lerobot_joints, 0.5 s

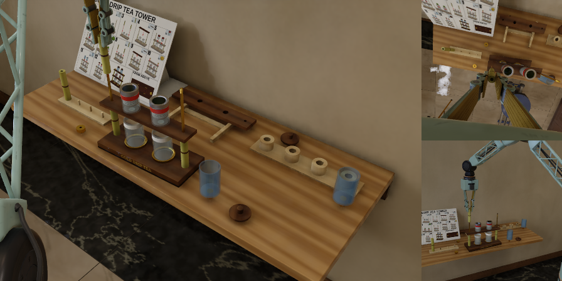R joints -24 41 85 0 55 36, 822 350 364, 0 0 -100, -21 -98 0, 21. Torso joints 162. Base. Camera -164 -387 957, 72 30 -63, 39 -92 0
{"j1.pos": -23.8, "j2.pos": 40.5, "j3.pos": 84.5, "j4.pos": 0.2, "j5.pos": 55.2, "j6.pos": 35.7, "grip.pos": 12, "t1.pos": 162.1, "forward.pos": 0.0, "left.pos": 0.0, "turn_left.pos": 0.0}

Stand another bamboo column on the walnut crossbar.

{"j1.pos": -23.8, "j2.pos": 44.9, "j3.pos": 88.0, "j4.pos": 0.2, "j5.pos": 47.1, "j6.pos": 35.7, "grip.pos": 6, "t1.pos": 162.1, "forward.pos": 0.1, "left.pos": -0.1, "turn_left.pos": 0.0}
